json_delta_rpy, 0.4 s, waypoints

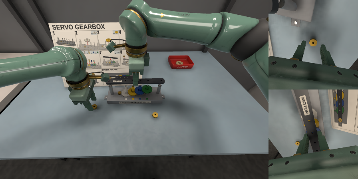R 520 -59 120, 0 0 -100, 99 -12 0, 25. L 484 137 42, 0 0 -100, -99 12 0, 42. Base. Head -8 49. Camera 215 -11 414, 65 -9 -75, -14 -99 0

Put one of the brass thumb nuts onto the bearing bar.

{"right": {"position": {"x": 0.6, "y": 0.2, "z": -7.6}, "grip": 0.00}, "left": {"position": {"x": -0.5, "y": -0.3, "z": -27.0}}, "base": {"forward": 0.0, "left": -0.1, "turn_left": 0.0}}
